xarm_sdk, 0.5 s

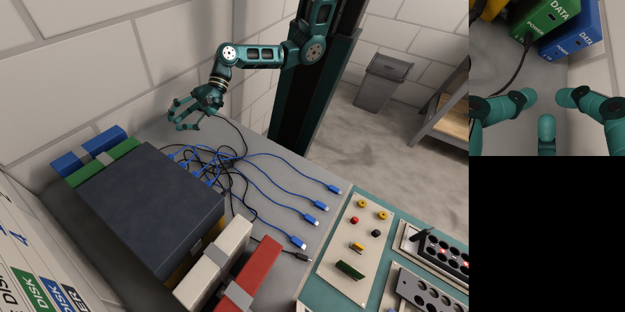R 462 -196 93, 74 -46 -50, -28 -88 39, 22, tips 0 -20 152, 16 9 152, -16 9 152. Base. Camera 779 236 542, -53 -36 -77, -59 81 3
arm.set_servo_cartesian([462.2, -195.6, 93.0, 142.0, -51.0, 13.4])
arm.set_gripper_position(126)
arm.move_thumb(0.0, -20.0, 152.3)
arm.move_index(16.3, 9.4, 152.3)
arm.move_middle(-16.4, 9.5, 152.0)
base.move(0.0, 0.0, 0.0)

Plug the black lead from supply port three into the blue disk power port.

arm.set_servo_cartesian([386.8, -193.7, 73.6, 149.0, -47.7, -25.2])
arm.set_gripper_position(129)
arm.move_thumb(0.0, -20.3, 152.3)
arm.move_index(16.5, 9.5, 152.4)
arm.move_middle(-16.7, 9.5, 152.1)
base.move(0.1, 0.0, 0.0)
